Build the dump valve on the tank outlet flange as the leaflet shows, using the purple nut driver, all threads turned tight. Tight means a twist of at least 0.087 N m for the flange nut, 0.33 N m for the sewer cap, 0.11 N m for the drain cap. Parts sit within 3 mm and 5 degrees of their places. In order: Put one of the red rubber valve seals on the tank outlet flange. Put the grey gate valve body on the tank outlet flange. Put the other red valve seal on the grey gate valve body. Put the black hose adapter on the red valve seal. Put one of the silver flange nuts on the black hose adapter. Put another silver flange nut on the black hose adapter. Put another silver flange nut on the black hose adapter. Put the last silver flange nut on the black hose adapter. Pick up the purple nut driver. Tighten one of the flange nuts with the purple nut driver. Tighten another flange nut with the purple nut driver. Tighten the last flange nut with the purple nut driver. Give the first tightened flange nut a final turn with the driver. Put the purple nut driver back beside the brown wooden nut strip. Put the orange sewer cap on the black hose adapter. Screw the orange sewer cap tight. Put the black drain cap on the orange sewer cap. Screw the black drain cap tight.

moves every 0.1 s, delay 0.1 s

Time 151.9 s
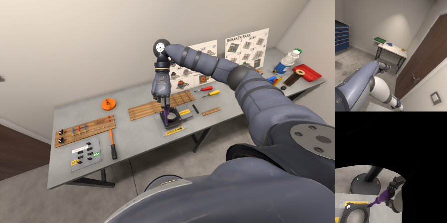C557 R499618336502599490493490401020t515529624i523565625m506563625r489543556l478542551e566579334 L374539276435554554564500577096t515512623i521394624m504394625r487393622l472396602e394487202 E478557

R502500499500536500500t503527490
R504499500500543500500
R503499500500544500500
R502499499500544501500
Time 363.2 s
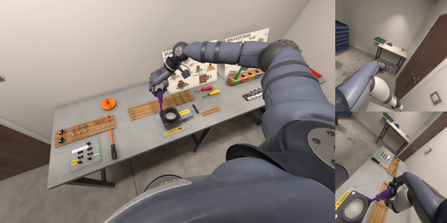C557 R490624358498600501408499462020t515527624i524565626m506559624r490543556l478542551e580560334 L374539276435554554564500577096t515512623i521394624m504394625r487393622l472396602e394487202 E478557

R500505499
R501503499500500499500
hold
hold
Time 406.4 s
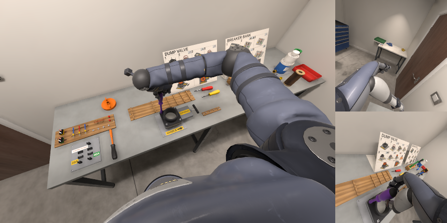C557 R492627357502600501558498581020t512526624i524564625m505559625r490543556l478542551e555566339 L374539276435554554564500577096t515512623i521394624m504394625r487393622l472396602e395487203 E478557

hold
R500501500500509500500e491492502
R499501500499519500500t509521494i497485495m500496498e483486503
R498501500499524500500t509520494e480486502
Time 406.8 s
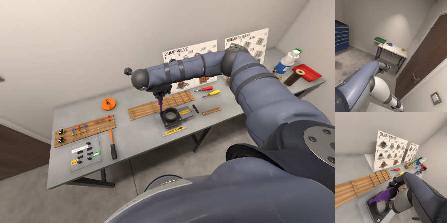C557 R492627357502600501561498579020t513527624i525564625m505559625r490543556l478542551e553565339 L374539276435554554564500577096t515512623i521394624m504394625r487393622l472396602e394487203 E478557

R499501500500522500500e481488501
R500500500500514499500t509518495m500499500
hold
hold
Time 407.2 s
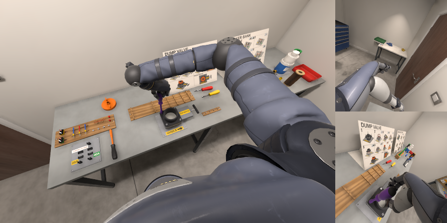C557 R492628356503600500583498556017t512528624i525564625m505557624r490543556l478542551e547560340 L374539276435554554564500577096t515512623i521394624m504394625r487393622l472396602e395487203 E478557

hold
R499501500500508500500t510516495e494496500
R499501500500515500500e490493500
R499500501500512500500t511516496
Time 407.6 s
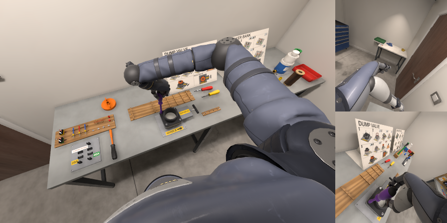C557 R492628356502600499586498552017t512528624i525564625m505557624r490543556l478542551e545560340 L374539276435554554564500577096t515512623i521394624m504394625r487393622l472396602e394487203 E478557

hold
hold
Ri496485495m500497497
R501500500t510515496i496486495
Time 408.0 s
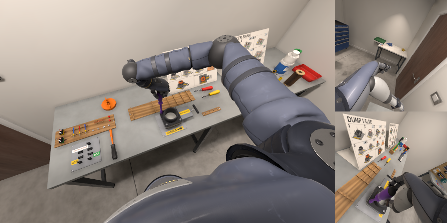C557 R492628356502600499590498543017t513528624i525564625m505557624r490543556l478542551e544559340 L374539276435554554564500577096t515512623i521394624m504394625r487393622l472396602e395487203 E478557

R500495500500499500500e500491501
R499490500500495500500t510517495i498485495m500499500e501484501
R499491501501477500500t507518495m500498500e509477502 Le499499500
R501497502500458500500t496509497i501498501m500497500e522478502
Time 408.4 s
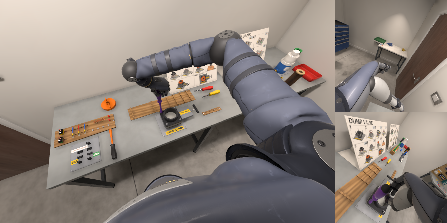C557 R492626356502600499589499546000t522539621i522553622m505554622r490543556l478542551e544555340 L374539276435554554564500577096t515512623i521394624m504394625r487393622l472396602e395487202 E478557

R503500501500448500500t492492504i502508504m501507503r500498510l501497508
R502499502500446501500
R500500502500446501500i501507502
R499500502500457500500i501506502
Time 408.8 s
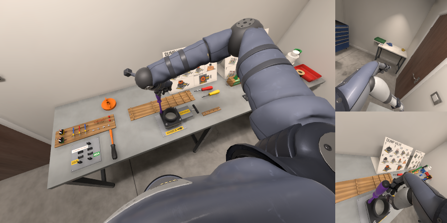C557 R492625357502600501539499592006t516536624i523557624m506559624r490540564l479539558e556548341 L374539276435554554564500577096t515512623i521394624m504394625r487393622l472396602e394487203 E478557

R499501501500478500500i501505501
Rt500499500i500501500
hold
Ri500499500
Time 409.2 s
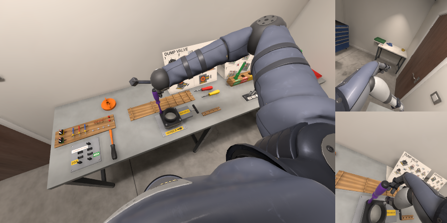C557 R492625357502600501500499600013t515533625i524562626m506561625r490541566l479539559e566546339 L374539276435554554564500577096t515512623i521394624m504394625r487393622l472396602e394487202 E478557

Ri500499500
hold
Rt500495500i500505500m500506501
Rt500486500i500512499m500514500
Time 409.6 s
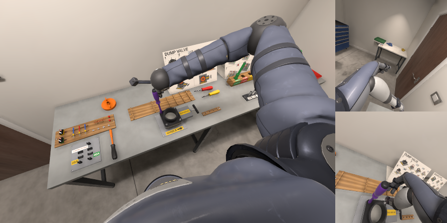C557 R492625357501600501500499600013t515533625i524561626m506561625r490541566l479539559e566546339 L374539276435554554564500577096t515512623i521394624m504394625r487393622l472396602e394487203 E478557

Rt500483500i501521499m500517500
Ri500516500
Ri500507500
Ri499499500
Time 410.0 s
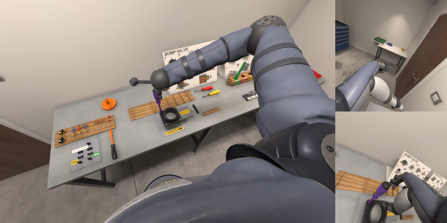C557 R492625357501600501500499600047t515517625i524580625m507578625r490541566l479539559e566546339 L374539276435554554564500577096t515512623i521394624m504394625r487393622l472396602e395487203 E478557

Ri500498500
hold
hold
hold
hold
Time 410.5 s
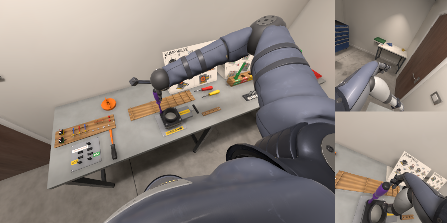C557 R492625357501600501500499600050t515514625i524579625m507579625r490541566l479539559e566546339 L374539276435554554564500577096t515512623i521394624m504394625r487393622l472396602e394487203 E478557

hold
R500490500t500497500i500502500m500503500
R499480500500502500500
R495475500500511501500
R489478501499519501500
